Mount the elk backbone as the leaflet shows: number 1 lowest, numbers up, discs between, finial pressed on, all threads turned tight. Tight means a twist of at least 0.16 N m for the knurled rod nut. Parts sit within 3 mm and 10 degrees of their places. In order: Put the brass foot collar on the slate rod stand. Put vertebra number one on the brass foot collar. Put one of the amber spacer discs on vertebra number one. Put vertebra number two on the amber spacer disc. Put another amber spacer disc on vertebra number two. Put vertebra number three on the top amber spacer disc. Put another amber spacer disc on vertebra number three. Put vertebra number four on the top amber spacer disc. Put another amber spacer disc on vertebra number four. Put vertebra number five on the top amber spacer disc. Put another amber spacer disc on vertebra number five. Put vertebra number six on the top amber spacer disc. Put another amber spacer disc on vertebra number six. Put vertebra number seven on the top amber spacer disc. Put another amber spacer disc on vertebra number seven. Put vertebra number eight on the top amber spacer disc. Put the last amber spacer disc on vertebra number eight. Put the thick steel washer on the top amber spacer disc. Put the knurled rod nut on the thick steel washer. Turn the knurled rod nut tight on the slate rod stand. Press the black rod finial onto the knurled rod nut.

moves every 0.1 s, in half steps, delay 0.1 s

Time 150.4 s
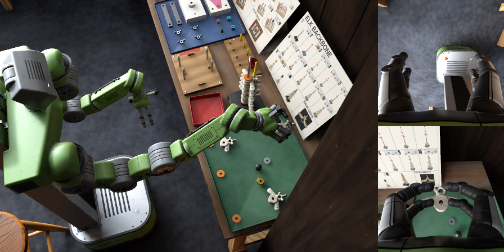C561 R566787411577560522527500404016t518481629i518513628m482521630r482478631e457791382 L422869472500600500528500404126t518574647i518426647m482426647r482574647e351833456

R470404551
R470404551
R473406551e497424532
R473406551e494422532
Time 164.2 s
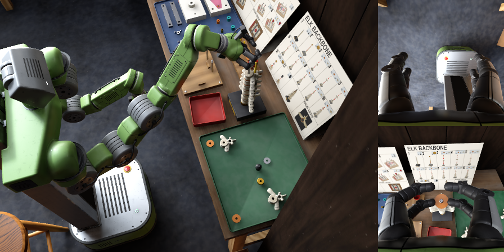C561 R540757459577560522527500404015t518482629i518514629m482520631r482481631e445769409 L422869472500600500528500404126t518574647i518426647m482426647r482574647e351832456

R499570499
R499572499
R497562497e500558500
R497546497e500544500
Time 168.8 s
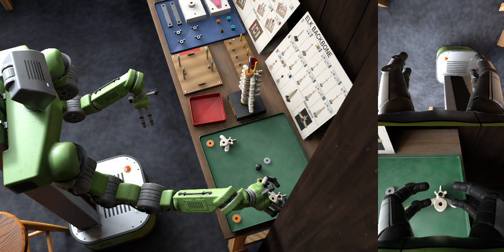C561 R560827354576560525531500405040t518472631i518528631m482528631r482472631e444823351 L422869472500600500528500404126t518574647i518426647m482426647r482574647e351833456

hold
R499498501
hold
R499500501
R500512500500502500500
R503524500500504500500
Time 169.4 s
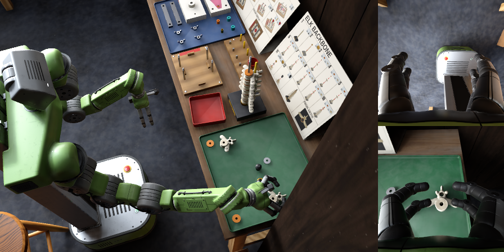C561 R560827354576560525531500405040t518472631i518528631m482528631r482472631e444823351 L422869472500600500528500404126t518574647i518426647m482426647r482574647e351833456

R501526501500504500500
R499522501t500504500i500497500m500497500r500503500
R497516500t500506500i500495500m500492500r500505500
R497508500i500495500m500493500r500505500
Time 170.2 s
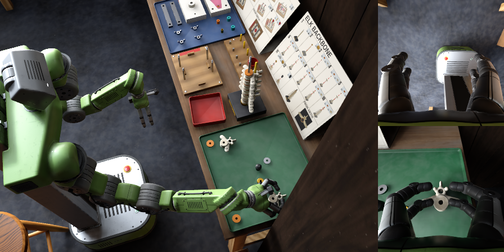C561 R560834354576560523528500404027t518478631i518522631m482522631r482478631e442826352 L422869472500600500528500404126t518574647i518426647m482426647r482574647e351833456

Rt500504500m500501500r500500499
Rt500500499i500498499m500496499r500504498
Rt500501499i500495498m500492498r500508497
R499496501t500501498i500495497m500492497
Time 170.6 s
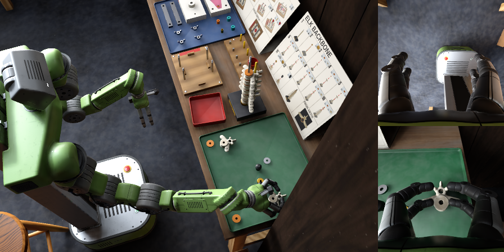C561 R560834354576560523528500404021t518480630i518518630m482522630r482478631e442826352 L422869472500600500528500404126t518574647i518426647m482426647r482574647e351833456

R499480501i500496498
R499458501
R495432510
R493416522
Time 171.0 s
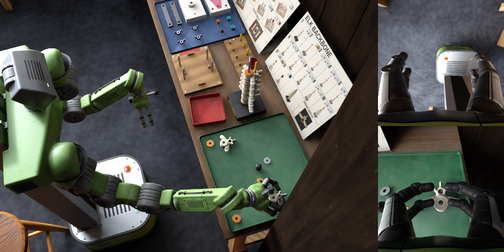C561 R561830354576560523529500404016t518482629i518514628m482521630r482479630e443824352 L422869472500600500528500404126t518574647i518426647m482426647r482574647e351833456

R490412546
R486418566
R486420574
R484422576
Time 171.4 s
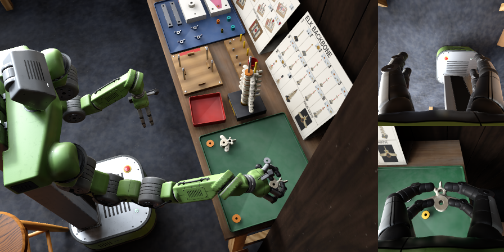C561 R559812363577560523528500404015t518482629i518513628m482521630r482479630e446816356 L422869472500600500528500404126t518574647i518426647m482426647r482574647e351833456

R484422576
R484424576
R483422574
R483422574500502500500
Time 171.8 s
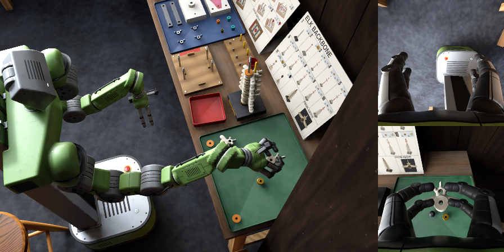C561 R556796380576560523528500404015t518482629i518513628m482521630r482479630e448806364 L422869472500600500528500404126t518574647i518426647m482426647r482574647e351833456

R484422576
R484422576
R483422574
R483422574
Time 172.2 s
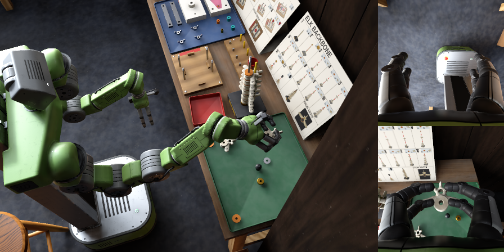C561 R553777399577561522527500404015t518482629i518513628m482521630r482479630e450791376 L422869472500600500528500404126t518574647i518426647m482426647r482574647e351833456

R483422574e520452549 Le501498501
R483424574
R484424576
R484424576
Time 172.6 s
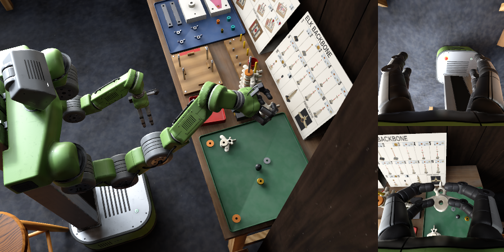C561 R550761415576561522527500404015t518482629i518513628m482521630r482479630e453777386 L422869472500600500528500404126t518574647i518426647m482426647r482574647e351832456

R482428578
R480436582
R479452591
R480468598
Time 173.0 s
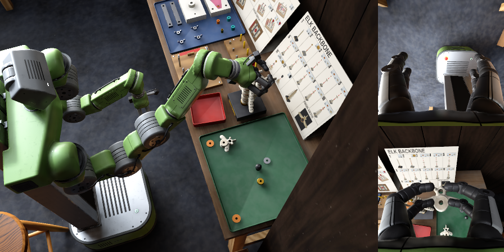C561 R547748431576561522527500404015t518482629i518513628m482521630r482479630e451764394 L422869472500600500528500404126t518574647i518426647m482426647r482574647e351832456

R482486600
R481498595
R484510576e489494542
R490518552
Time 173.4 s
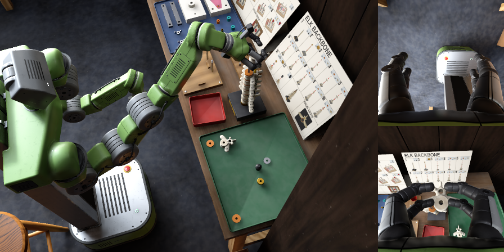C561 R543744452576561521527500404015t518482629i518513628m482521630r482479630e446754404 L422869472500600500528500404126t518574647i518426647m482426647r482574647e351832456

R496526525
R498528507
R499516499
R497504497
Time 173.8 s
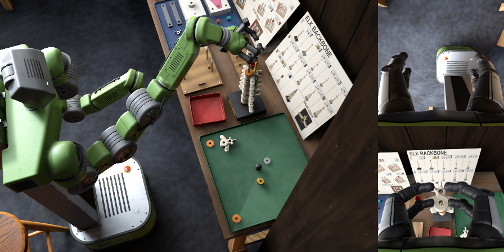C561 R542749460577561522527500404015t518482629i518513628m482521630r482479630e446758409 L422869472500600500528500404126t518574647i518426647m482426647r482574647e351832456

hold
hold
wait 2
R499500496
R497500494
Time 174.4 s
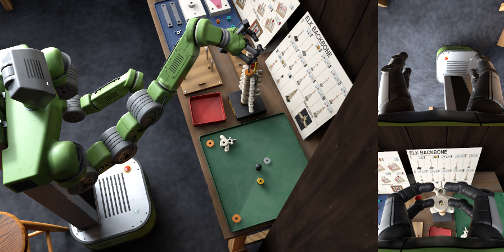C561 R542749460577560522527500404015t518482629i518513628m482521630r482479630e446759409 L422869472500600500528500404126t518574647i518426647m482426647r482574647e351832456

hold
R499498496
hold
hold
hold
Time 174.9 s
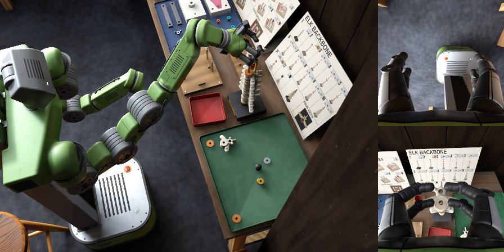C561 R542750459577560522527500404015t518482629i518513628m482521630r482479630e446759409 L422869472500600500528500404126t518574647i518426647m482426647r482574647e351832456

R497504497
R497508497
R499512499
R499512499500502500500
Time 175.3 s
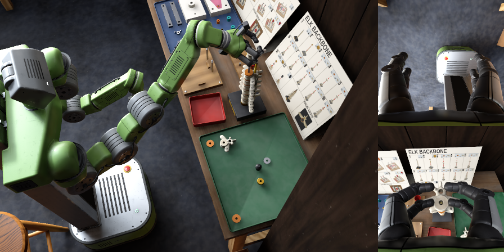C561 R542752459577560522528500404015t518482629i518513628m482521630r482479630e446761409 L422869472500600500528500404126t518574647i518426647m482426647r482574647e351832456

hold
hold
hold
R497514497
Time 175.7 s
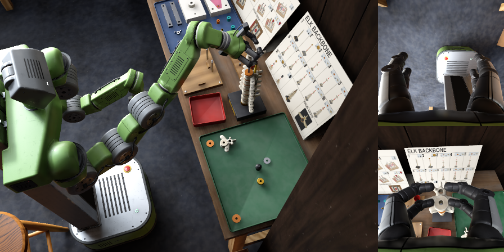C561 R542752459577560521527500404015t518482629i518513628m482521630r482479630e446762409 L422869472500600500528500404126t518574647i518426647m482426647r482574647e351832456

R497534497
R499552499
R499562499
R499564499
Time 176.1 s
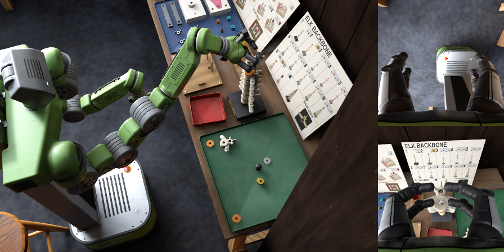C561 R542763460577560521527500404015t518482629i518513628m482521630r482479630e446773409 L422869472500600500528500404126t518574647i518426647m482426647r482574647e351832456

R497556497
R497540497
R500526497
R499512499t500497501i500504501m500497499r500504498
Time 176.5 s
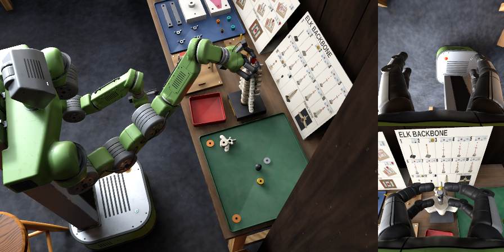C561 R542772459577560521527500404015t518482629i518513628m482521630r482479630e445781409 L422869472500600500528500404126t518574647i518426647m482426647r482574647e351832456

R499506499t500493502i500510502m500503500r500497500
R499502499t500490502i500515502m500507500r500493500
Rm500507500r500492500
Ri500508501m500506500
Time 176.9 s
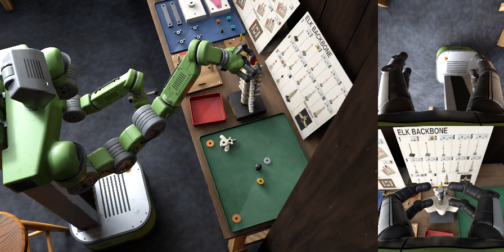C561 R542774460577560521527500404033t518474631i518523630m482525630r482475630e445782409 L422869472500600500528500404126t518574647i518426647m482426647r482574647e351832456

Rr500497500
hold
Rm500501501
R495498497
R478494490
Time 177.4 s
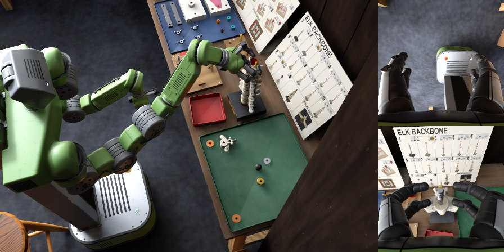C561 R542773459577560521527500404041t518471631i518529630m482529631r482471630e445782408 L422869472500600500528500404126t518574647i518426647m482426647r482574647e351832456

R458492484t500504499i500497500m500498500r500502500
R445494471t500502499i500498500m500498499r500501500
R444500456500502500500t500503499i500495499m500495498r500505499
R461518433500504500500t500502500i500497500m500496500r500504500
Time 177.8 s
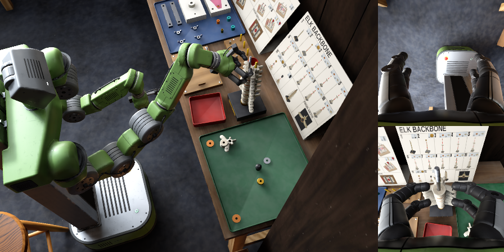C561 R531773454577560521527500404036t518474630i518526630m482527630r482472630e440790406 L422869472500600500528500404126t518574647i518426647m482426647r482574647e351832456

R482534411500508500500t500501500i500497499m500497499r500503499
R494544403500510503500t500500501i500500501m500499501r500501501
R496544402500508503500t500499500i500499500m500499500r500501500
R496544402499508501500t500502499i500495499m500495499r500505499e494556452 Le500498500
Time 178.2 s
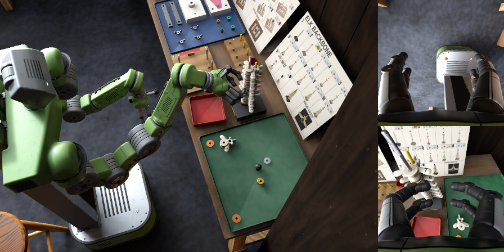C561 R529780437578560518522500402033t518475630i518524630m482525630r482475630e438799399 L422869472500600500528500404126t518574647i518426647m482426647r482574647e351832456

R494544403499508501500t500501500i500499500m500499500r500501500e493554453
R494544403499510501500i500501501m500501501r500499501e489550451 Le501498501
R496544402499510501500i500503501
R496546402499508501500
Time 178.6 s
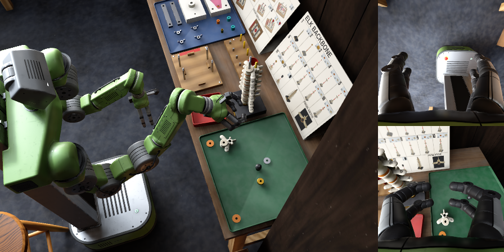C561 R528791413579560512515500401032t518476630i518524631m482524631r482476631e435814385 L422869472500600500528500404126t518574647i518426647m482426647r482574647e351832456

R496546402500508500500
R495544405500510500500
R494544406500508503500
R494544406499508501500
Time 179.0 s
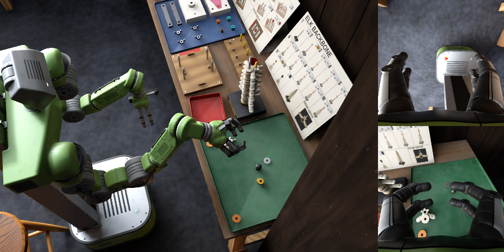C561 R527800395580560508510500401033t518476631i518524631m482525631r482476631e431821377 L422869472500600500528500404126t518574647i518426647m482426647r482574647e351832456

R494544406500508500500
R495544405500510500500
R495542405499510501500e482534462
R494544406499508501500e482534465 Le501500501
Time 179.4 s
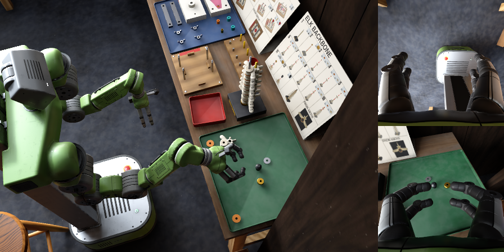C561 R526811371580560503503500400033t518476631i518524631m482525631r482476631e425831365 L422869472500600500528500404126t518574647i518426647m482426647r482574647e351832456

R494544406500508500500
R494544406500508500500
R492542408500508500500
R494542412500508500500
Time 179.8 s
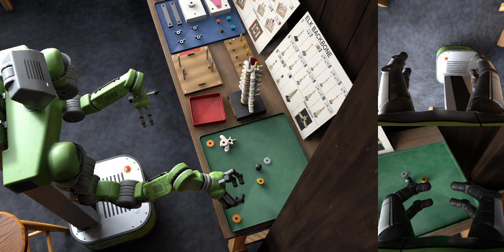C561 R525820353580560499499500400033t518476631i518524631m482525631r482476631e421835360 L422869472500600500528500404126t518574647i518426647m482426647r482574647e351832456

R495538419499508499500
R496528439499506499500
R497516460
R497508481499502501500
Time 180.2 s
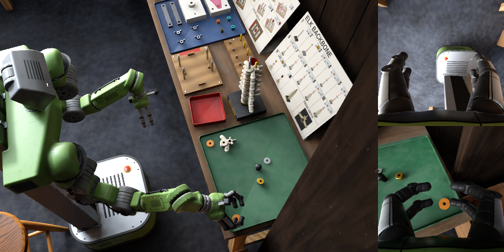C561 R524827337580560496494500400033t518476631i518525631m482525631r482476631e417839355 L422869472500600500528500404126t518574647i518426647m482426647r482574647e351832456

hold
hold
R497498500
hold
R499508501
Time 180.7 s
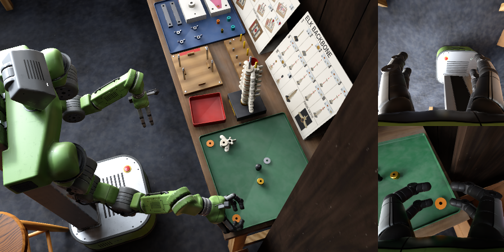C561 R524828335580560495494500400033t518476631i518525631m482525631r482476631e417839354 L422869472500600500528500404126t518574647i518426647m482426647r482574647e351832456

R503526503
R503538503
R500538503
R499526501t500506500i500495500m500495500r500505500
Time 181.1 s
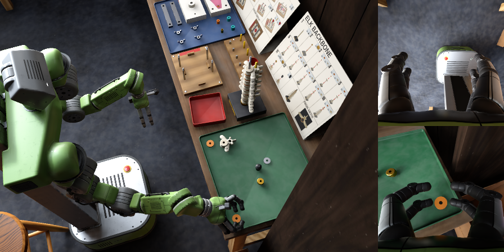C561 R525834336579561495494500400033t518476631i518525631m482525631r482476631e415842355 L422869472500600500528500404126t518574647i518426647m482426647r482574647e351832456

R499514501
Ri500495500m500495500r500505500
Rt500503500i500495500m500495500r500505500
R499502499m500499500r500501500
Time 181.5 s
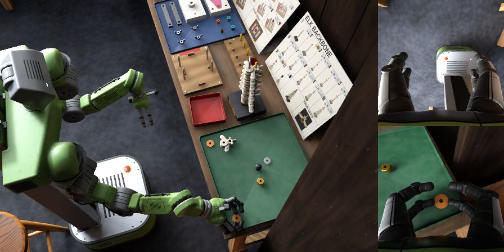C561 R525837336580560495494500400023t518481631i518520631m482520631r482480631e414843355 L422869472500600500528500404126t518574647i518426647m482426647r482574647e351832456

Rt500499500i500499500
Rt500498499i500498499m500496498r500504498
Rt500500499i500496498m500494497r500507497
Rt500501499
Rt500501499
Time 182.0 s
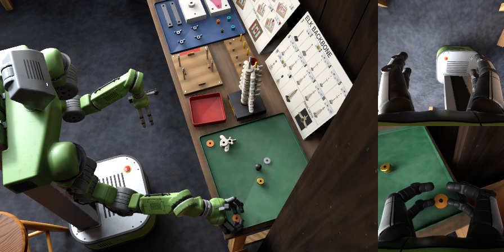C561 R525837336580560495494500400019t518481630i518516630m482520631r482480631e414843355 L422869472500600500528500404126t518574647i518426647m482426647r482574647e351832456

R499496499i500499499
R499484499
R499470499
R497460500
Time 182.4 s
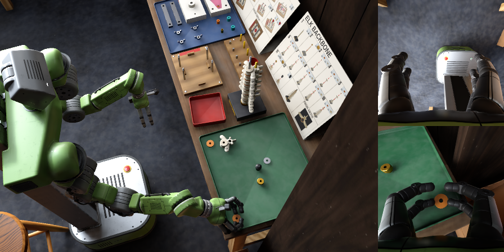C561 R525835336579560495494500400015t518482629i518513628m482520631r482480631e415842355 L422869472500600500528500404126t518574647i518426647m482426647r482574647e351832456

R497460500
R499466501
R499480501
hold
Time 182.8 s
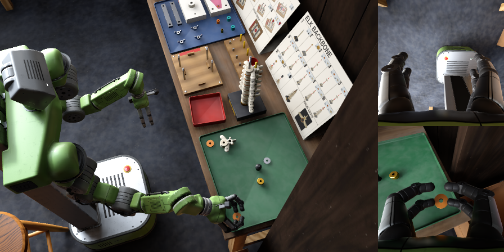C561 R525828336580560495493500400015t518482629i518514628m482520631r482480631e417839354 L422869472500600500528500404126t518574647i518426647m482426647r482574647e351832456

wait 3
R499498501
R498496504
hold
hold
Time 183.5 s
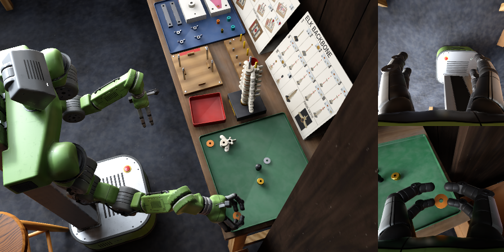C561 R525827336580560495494500400015t518482629i518514628m482520631r482480631e417839354 L422869472500600500528500404126t518574647i518426647m482426647r482574647e351832456

hold
R499480501
R498458507e521484497
R501444534500498500500e527476506
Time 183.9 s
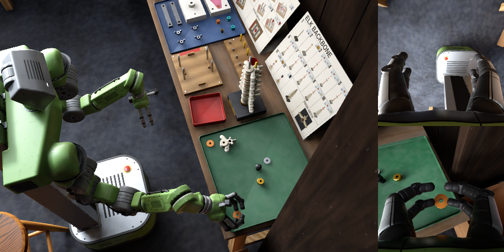C561 R525825337580560495494500400015t518482629i518514628m482520631r482480631e418838354 L422869472500600500528500404126t518574647i518426647m482426647r482574647e351832456

R505438563500494500500e529470514
R508434578500492500500
R510432583500490500500
R509430586500490500500
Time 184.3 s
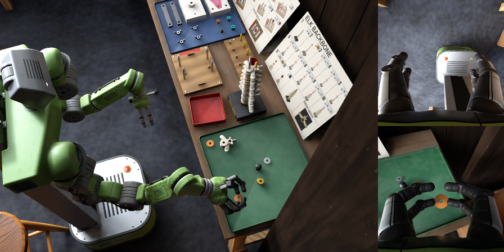C561 R527810353580560499499500400015t518482629i518514628m482520631r482480631e426829358 L422869472500600500528500404126t518574647i518426647m482426647r482574647e351832456

R509428586501492499500
R508430584501492499500
R508430584500490500500
R508430584500490500500
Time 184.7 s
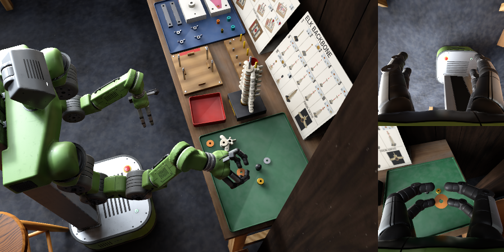C561 R530794372580560504506500400015t518482629i518514628m482520631r482480631e433818366 L422869472500600500528500404126t518574647i518426647m482426647r482574647e351832456

R508430584501490499500
R508430584501490499500e535448542
R508430584500490500500
R508430584500490500500
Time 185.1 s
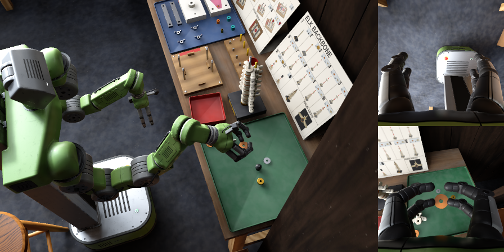C561 R532779390579561510513500401015t518482629i518514628m482520631r482480631e441805375 L422869472500600500528500404126t518574647i518426647m482426647r482574647e351832456

R508430584501492499500
R508430584501492499500
R508430584501490499500
R507432583500490497500
